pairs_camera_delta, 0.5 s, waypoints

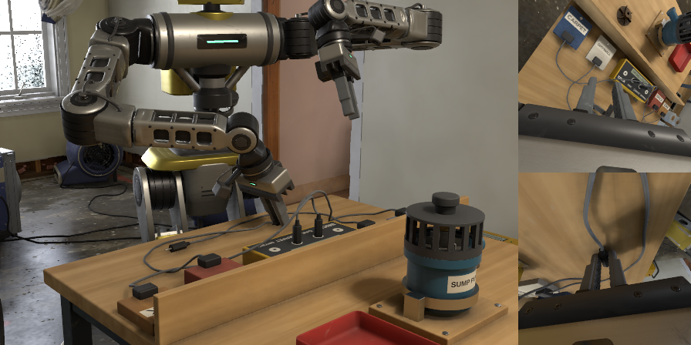R 41 90 1327, 35 78 52, -68 -17 71, 14. L 176 -119 1286, 19 96 -22, -41 -12 -91, 26. Base. Camera 418, 0 -97 -24

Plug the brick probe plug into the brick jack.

R: position x=-2 y=-20 z=-7 rotation rx=-4.1 ry=-3.4 rz=-1.9 grip=-13 | L: position x=+0 y=+0 z=+0 | base forward=+0 left=+0 turn_left=+0.0
